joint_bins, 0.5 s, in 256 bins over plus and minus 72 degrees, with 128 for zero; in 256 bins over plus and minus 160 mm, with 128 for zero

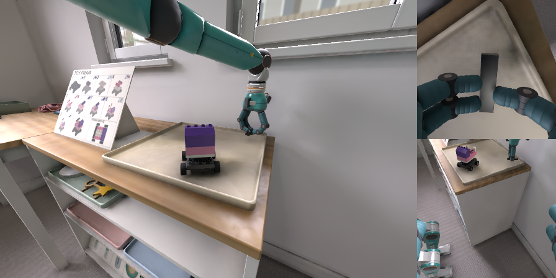R joints 17 68 44 118 128 -89 49, 364 -304 294, 22 82 -52, 97 -23 5, 126, tips 0 -75 146, 12 74 147, -12 74 147. L joints 103 48 -86 56 -84 74 -81, 663 235 35, 5 0 -100, -35 -94 -2, 10, tips 0 15 129, 12 -12 131, -12 -12 131. Torso joints 405. Base. Head 38 22. Camera 172 57 211, 73 57 -37, 62 -79 0

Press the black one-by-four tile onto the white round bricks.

128 128 128 128 128 128 128 255 128 128 128 128 128 128 128 128 128 134 164 125 197 89 106 167 0 128 126 127 128 130 127 128 130 127 128 128 128 128 128 128
